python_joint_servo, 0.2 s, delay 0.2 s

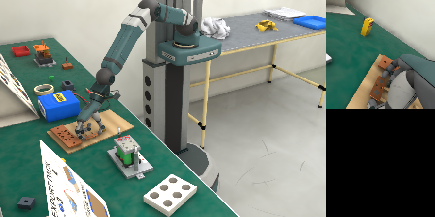R joints 70 61 71 10 22, 341 -676 14, 24 2 -97, 5 -100 -1, 36, tips 16 11 115, 15 82 114, 6 44 74. Torso joints 657. Base. Camera 1453 -1122 776, -72 51 -48, 57 82 1
arm.servo_j([1.214, 1.066, 1.232, 0.167, 0.389])
arm.gripper.move(0.036)
arm.move_thumb(0.016, 0.011, 0.115)
arm.move_index(0.015, 0.082, 0.114)
arm.move_middle(0.006, 0.044, 0.074)
torso.move(0.657)
base.move(0.000, 0.000, 0.000)

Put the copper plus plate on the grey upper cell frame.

arm.servo_j([1.212, 1.067, 1.236, 0.161, 0.389])
arm.gripper.move(0.024)
arm.move_thumb(0.016, 0.020, 0.114)
arm.move_index(0.016, 0.074, 0.114)
arm.move_middle(0.006, 0.044, 0.070)
